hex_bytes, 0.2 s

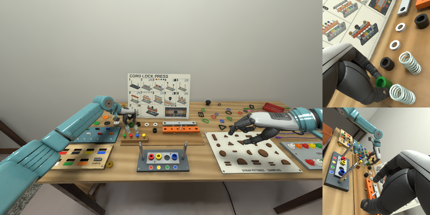R 270 298 244, -35 93 15, -85 -38 37, 26, tips 15 19 124, 15 75 125, 6 44 74. L -187 466 486, 0 100 0, -63 0 -77, 11, tips 15 -27 124, 16 -62 125, 6 -44 74. Base. Head 0 35. Camera 500, 0 58 81, 100 0 0

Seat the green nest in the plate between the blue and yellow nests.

800800800800800800BBE800800800800800800800800800800800800800800800FFF8067A77E780884E7DF8008007F3800800800800800
